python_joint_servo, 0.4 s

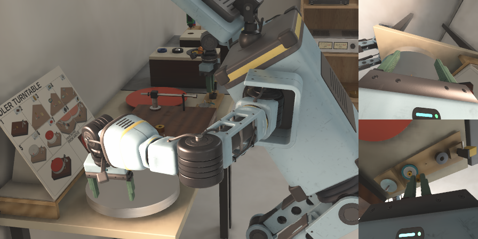R joints 103 97 -78 111 90 -82 27, 368 -544 83, -1 0 -100, -24 -97 0, 13. L joints 126 77 -96 109 101 -81 121, 458 392 115, 1 -22 -98, 100 2 0, 90. Torso joints 332. Base. Camera -40 1573 856, 23 -89 -39, -97 -23 -5
right.servo_j([1.790, 1.699, -1.366, 1.930, 1.565, -1.436, 0.478])
right.gripper.move(0.013)
left.servo_j([2.201, 1.352, -1.671, 1.894, 1.764, -1.415, 2.114])
left.gripper.move(0.090)
torso.move(0.332)
base.move(0.000, 0.000, 0.000)

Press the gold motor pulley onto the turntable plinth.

right.servo_j([1.838, 1.588, -1.228, 2.108, 1.604, -1.623, 0.708])
right.gripper.move(0.000)
left.servo_j([2.170, 1.351, -1.681, 1.901, 1.743, -1.376, 2.115])
